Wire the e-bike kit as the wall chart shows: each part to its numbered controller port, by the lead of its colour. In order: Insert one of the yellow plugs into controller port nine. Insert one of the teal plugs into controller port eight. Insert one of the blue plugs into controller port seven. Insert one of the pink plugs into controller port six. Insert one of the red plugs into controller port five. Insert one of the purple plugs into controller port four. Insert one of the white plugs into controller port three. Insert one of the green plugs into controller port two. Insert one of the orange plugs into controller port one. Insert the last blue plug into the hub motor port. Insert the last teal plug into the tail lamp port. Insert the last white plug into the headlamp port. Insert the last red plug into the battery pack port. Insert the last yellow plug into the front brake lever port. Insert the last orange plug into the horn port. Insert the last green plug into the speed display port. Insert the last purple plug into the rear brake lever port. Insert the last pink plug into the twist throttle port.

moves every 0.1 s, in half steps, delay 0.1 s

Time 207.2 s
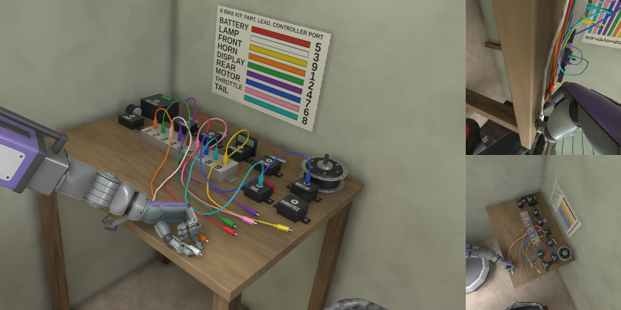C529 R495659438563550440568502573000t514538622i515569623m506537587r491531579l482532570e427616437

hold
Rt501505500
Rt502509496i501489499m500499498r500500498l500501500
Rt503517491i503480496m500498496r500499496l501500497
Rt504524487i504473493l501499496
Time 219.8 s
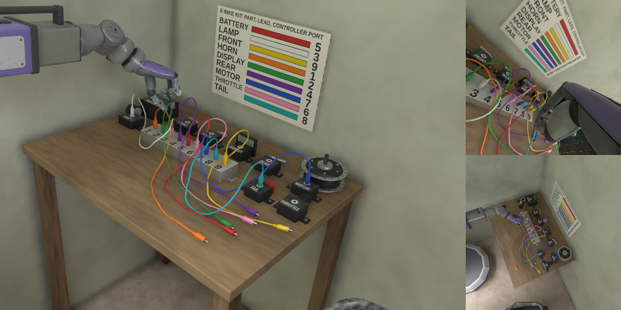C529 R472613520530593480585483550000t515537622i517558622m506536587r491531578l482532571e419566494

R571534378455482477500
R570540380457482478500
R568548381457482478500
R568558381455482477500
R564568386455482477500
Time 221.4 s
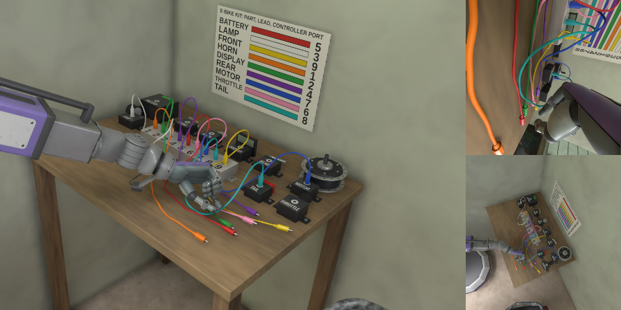C529 R505648464566550444564502577000t515537622i517559622m506536587r492531578l482532571e437608457

R491550501
R496538501
R498524499
R498514499
R501506498
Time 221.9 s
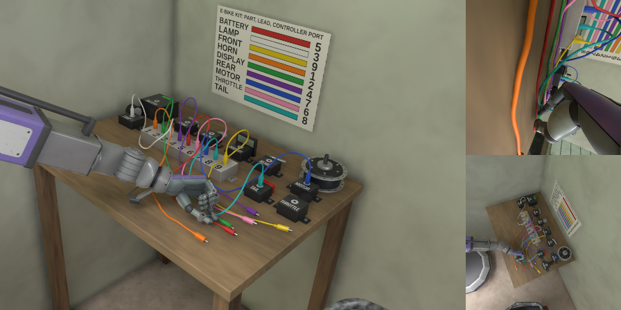C529 R504657465566550444564502577000t515537622i517559622m506536587r492531578l482532571e436616458

hold
hold
hold
hold
Rt500496500i499504500
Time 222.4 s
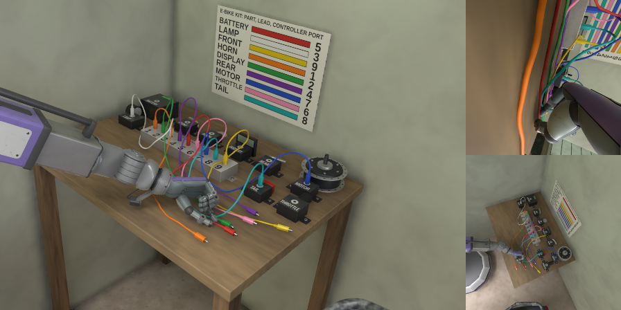C529 R504658465566550444564502577000t515537622i517559622m506536587r492531578l482532571e437617458

Rt500493500i498508501
hold
Ri500503500
hold
hold
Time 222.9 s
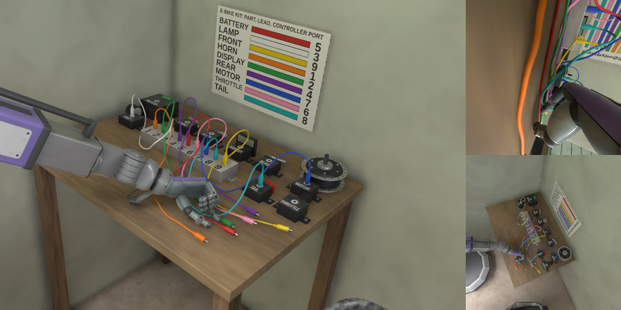C529 R504658465566550444564502577005t515530622i515566623m506536587r492531578l482532571e437617458

hold
hold
R506500494
R518500485
R526498479
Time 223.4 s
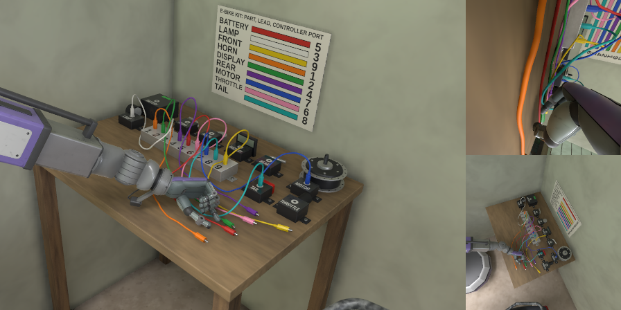C529 R505658464566550444564502577005t515530622i516565622m506536587r492531578l482532571e437617458

R531498474
R533498475
R533498475
R525500481i499501500
R512502489
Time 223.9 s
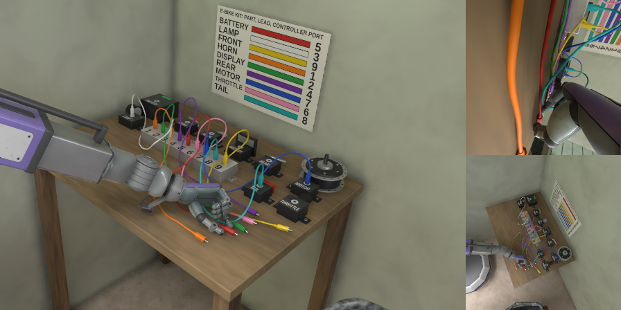C529 R513658458566550444564502577005t515530622i516565622m506536587r492531578l482532571e444617453

hold
Rt500504499i500502500
Rt501513496i501492498m500498496r500499496l501500498
Rl502499496
Rm500498496r500499496
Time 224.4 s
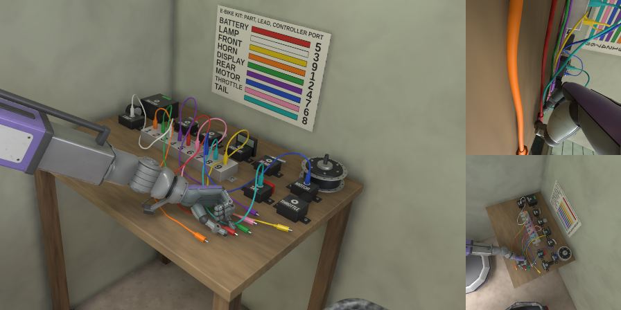C529 R514659458566550444564502577000t515537620i516562621m506536585r492531577l482532569e445617452

Ri501495499m501498496r500499496l502500496
Ri501494499m501498496r500499496l502499496
R499502497t501506498m500499496r500499496l501499496
R499504497t501507497i501492498m500499496r500499496l501499496
Rt502510497i502490498m500499496r500499496
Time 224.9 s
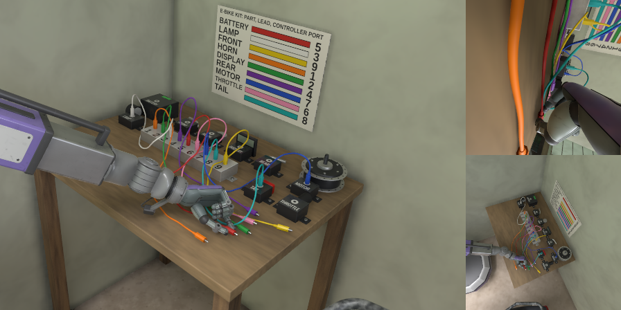C529 R513659458566550444564502577000t515538619i516562622m507533579r492529572l483530563e445617452

Rt502510496i502488497m500499496r500499496l501500497
Rt502511496i502487497m500499496r500499496
Rm500499496r500499496
Ri502488497m500500496r500500496l500501499
R501502498t502516493i503481494
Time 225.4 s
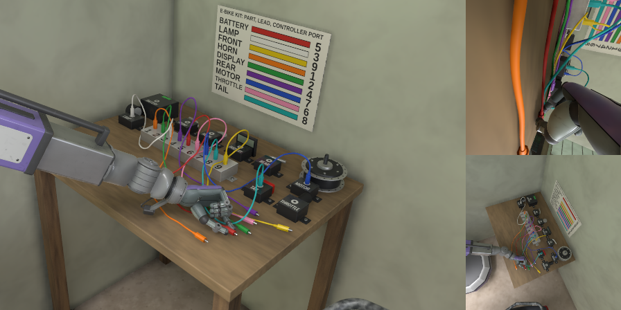C529 R513659457566550444564502577000t515539619i516562622m507532573r492528567l484530559e445618452

R500500500t502517493i503480494m500501498l500501499
Rm500500498r499501498
Rr499501498
R501500498t503519492i504479493
Rt503520492i504478493r500500498
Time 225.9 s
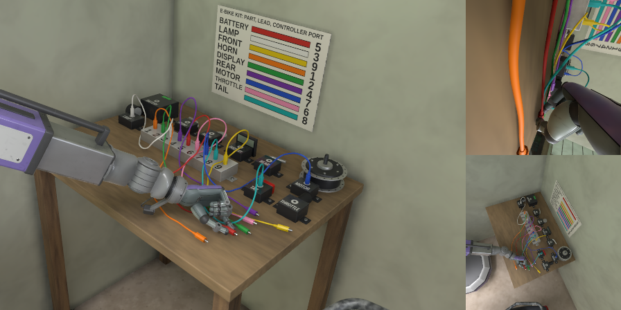C529 R513659458566550444564502577000t515540620i516562622m507532570r492529565l483531557e445618453

hold
hold
Rt503521490i502476491
R500498500t504525487i504471489
R497488503501498503500t504527486i501469487
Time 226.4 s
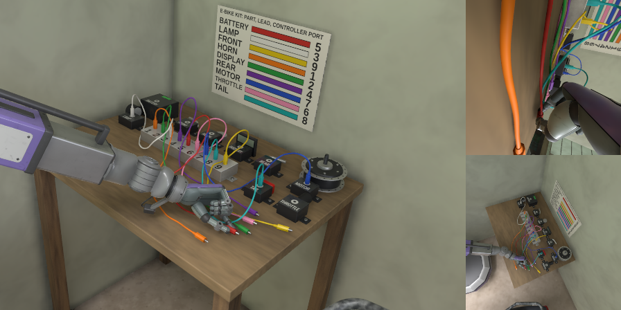C529 R514657457566549444564501577000t514542620i522562623m507532570r492529564l483531556e445617452

R495472509504500506500
R493440517518506514500t508522489i502473490
R490426526534512524500t509523488i503472489
R486426536545514531500t509524488
R485432546548514532500t509525487i503471488
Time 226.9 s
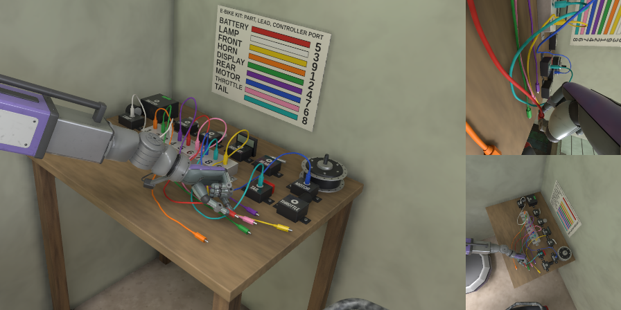C529 R512646462557565450568497573000t509542620i518561622m507532570r492529564l483531556e445605453

R481438553550516533500t509527486i504469487
R480442557550516535500
R477448558550516535500
R477454560550516535500
R477460560550516533500
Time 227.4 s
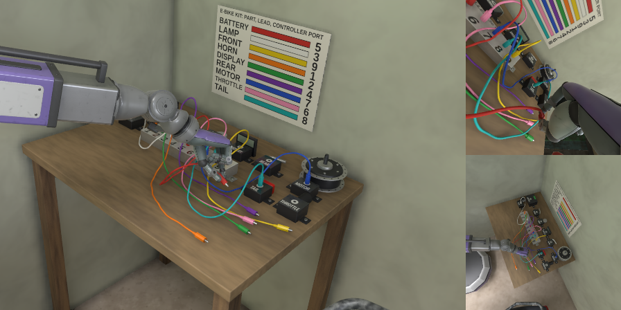C529 R505633477528593478579490560000t508542620i517561622m507532570r492529564l483531556e450583456

R479462560550516533500
R476466562550516535500
R475468564552516535500
R473472563552516535500
R473476565550518535500
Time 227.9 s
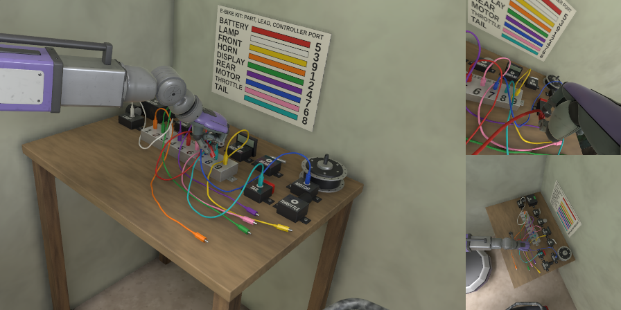C529 R498624495499598518589492545000t508542620i517561622m507532570r492529564l483531556e454574457

R470476572548516532500
R464476585543514529500
R456474604526508519500
R449472618t511528485
R446472628
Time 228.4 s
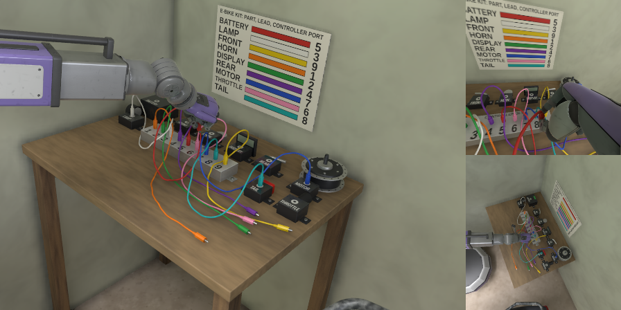C529 R489617518482586548594500534000t508542620i517561622m507532570r492529564l483531556e452573464

R446478628
R447482626
R445484625
R444488627
R444494627
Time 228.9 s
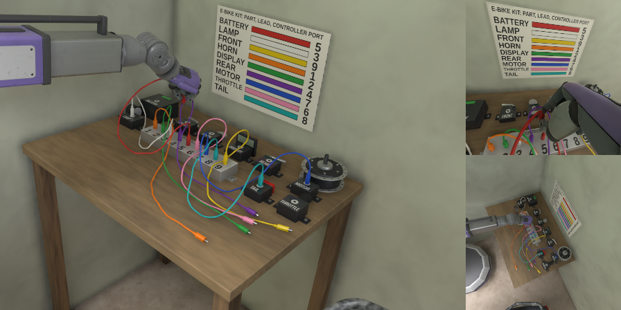C529 R475613550482586548594501534000t508542620i517561622m507532570r492529564l483531556e443569492

R447502626
R447506626
R447514626
R448526624
R449542618
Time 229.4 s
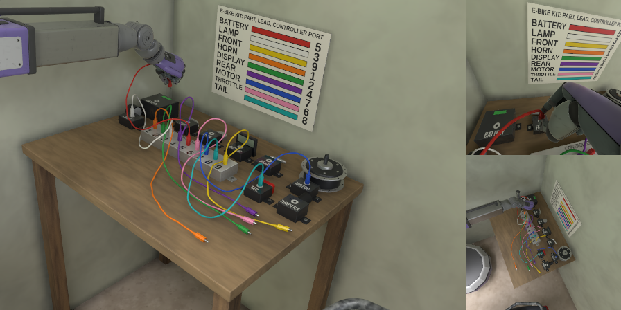C529 R461615583482586548594501534000t508542620i517561622m507532570r492529564l483531556e433570522

R454554605
R465562577
R478566550
R490558524
R495544509
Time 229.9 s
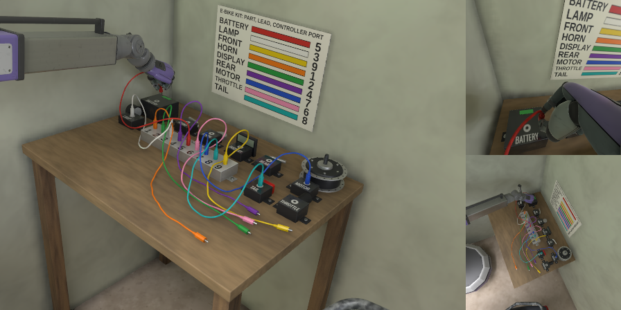C529 R452630605482586548594501534000t508542620i517561622m507532570r492529564l483531556e425583545

R498520499
hold
R499498496
hold
hold
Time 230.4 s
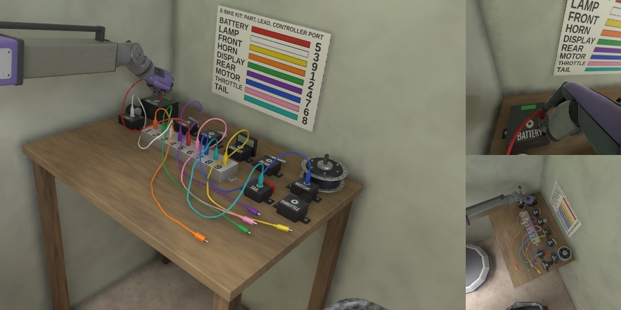C529 R452635605482585549594500534000t508542620i517561622m507532570r492529564l483531556e424589546

R501496498
hold
hold
hold
hold
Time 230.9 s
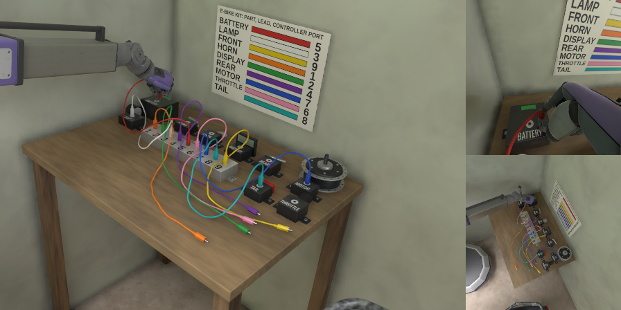C529 R452635605482586549594500534000t508542620i517561622m507532570r492529564l483531556e424589546

hold
hold
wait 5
R498502512496500520500
R496504526491500535500
R492506531493500529500
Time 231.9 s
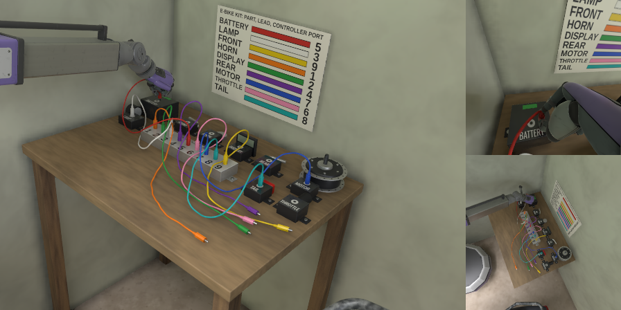C529 R451635607475585547594509533000t508542620i517561622m507532570r492529564l483531556e426588547

R486506523i505471488
R488506511
R495504503500500500500
R501504498
R501506498
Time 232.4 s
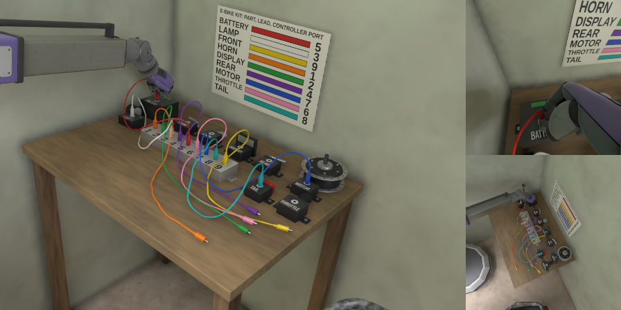C529 R449638611468583545593518533000t508541620i516561622m507532570r492529564l483531556e429588554

R501506496
R501508498
R501508498
R501508498
hold
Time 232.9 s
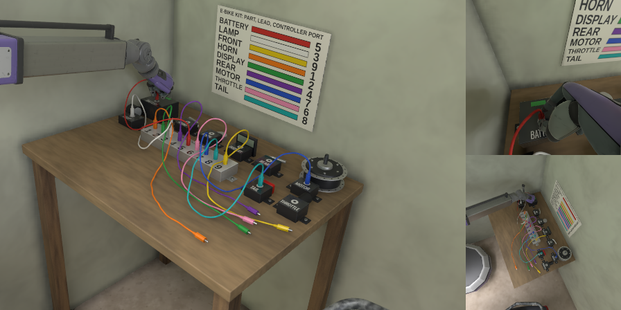C529 R449639611468583545593518533000t509541620i516561622m507532570r492529564l483531556e429589554

hold
hold
R500508500
R500512500
R500514500
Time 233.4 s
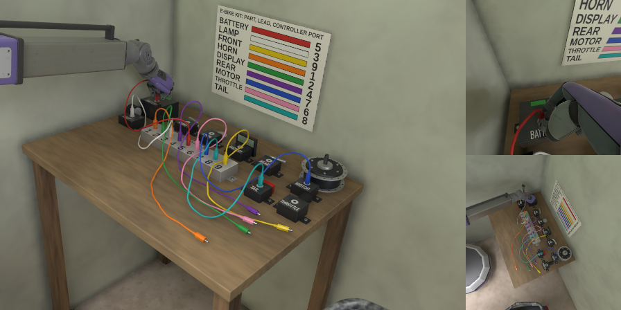C529 R449639611468583545593518533000t509541620i516561622m507532570r492529564l483531556e429589554

R501516498
hold
R501516498
R500516500t508528485
R500514500
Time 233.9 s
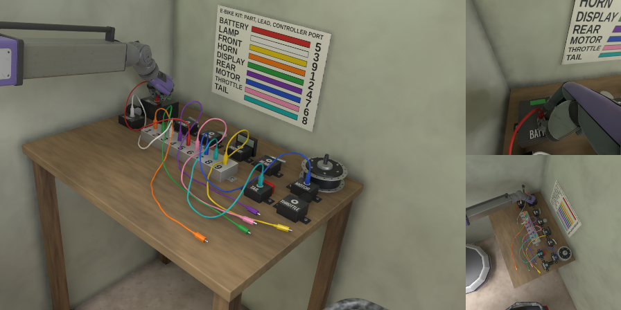C529 R449640611468583545593518533000t510541621i516561622m507532570r492529564l483531556e429590554

hold
hold
R504500501t504515494i502485496r500500499
R506498502t499500500i500501500r500500501
Rt500499500r499500500
Rr500500499
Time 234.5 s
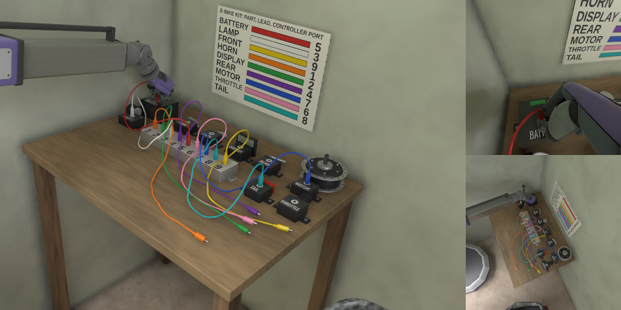C529 R450640611468583545593518533000t509539621i516561622m507532570r492529564l483531556e429590554

Rt502501499i500501500r500500499
Ri500502500
Rt502497499i499505501m500500501r500500501l500500501
Rt505492500i499506501m500500503r500500503l500500502
Rt507491500m500502511r499502509l500500508
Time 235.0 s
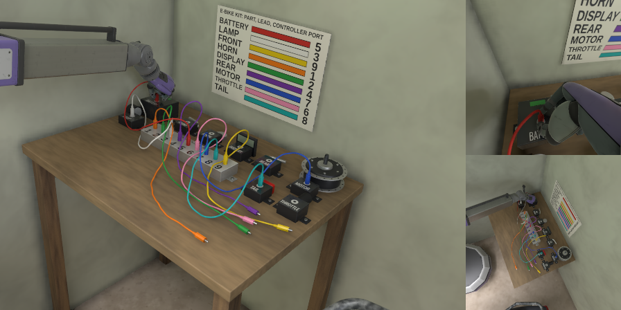C529 R450640611468583545593518533000t509535621i516565623m507532570r492529565l483531557e430590554

Rt505494501i499501500m500501508l500500506
R499498497t502498501i500499500m499503511r499501506l500501509
Rt500501501m499502507r500501505
Rm499502506r500501503l500501503
Rr500501502l500501502
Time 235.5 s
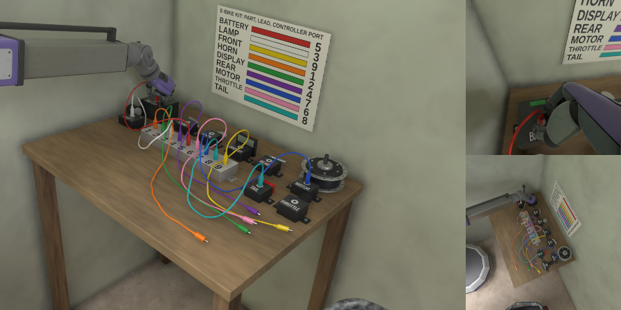C529 R450641612468583545593518533008t515528622i515567623m506535584r491531576l483531567e430591554

Rm500501502l500501502
hold
Rl500501502
hold
R501496496l500500502
hold
Rl500500501
R499496497
hold
R501496496t500502500i500498500
R508492488t500501500i500499500
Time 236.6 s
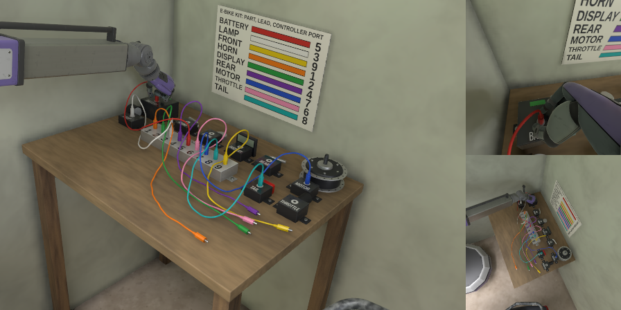C529 R450640611468583545593518533007t515529622i515566623m506536587r491532578l482532570e430590554

R513482479t500501500i500499500
R518462470
R521438467
R525404462
R529382455499498497500
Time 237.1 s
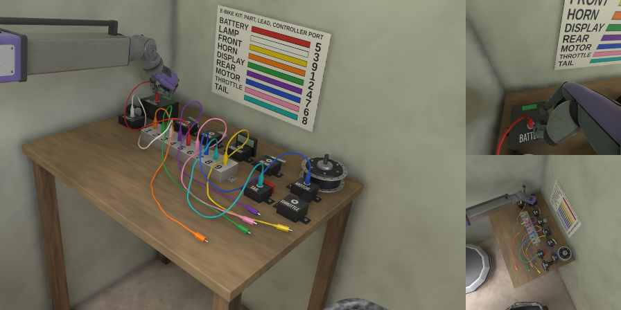C529 R454632606468583545593518533006t515530622i515565623m506536587r491532578l482532570e432585550

R540388433490490486500
R555408413481482475500
R565432397476476469500
R570450388475476467500
R571466382476476465500
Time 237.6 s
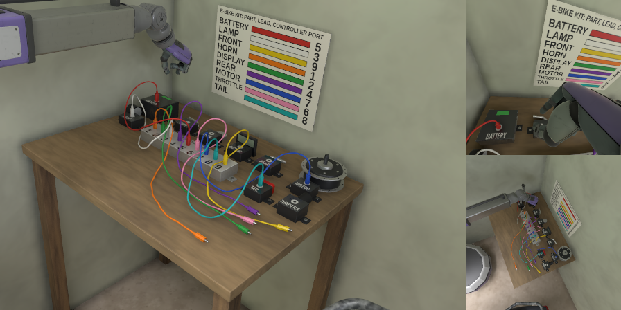C529 R467609585479593530590507543006t515530622i515565623m506536587r491532578l482532570e439562536

R572476380474476464500
R572486380474476464500
R573494378474476464500
R573502378475476467500
R573508378475476467500
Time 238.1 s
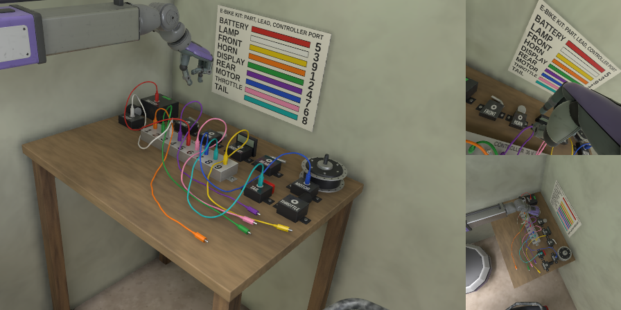C529 R487605555505600507578492561006t515530622i515565623m506536587r491532578l482532570e447557514

R573514378474476464500
R570516380474476464500
R570520380474476464500
R570526380474476464500
R570532380474476464500
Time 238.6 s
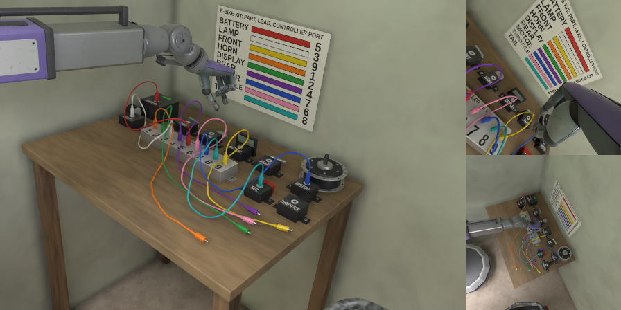C529 R506609524535593490560486579006t515530622i515565623m506536587r491532578l482532570e455562491

R570534380476476465500
R570540380476476465500
R567544383476476465500
R567550383474476464500
R564554386475476467500
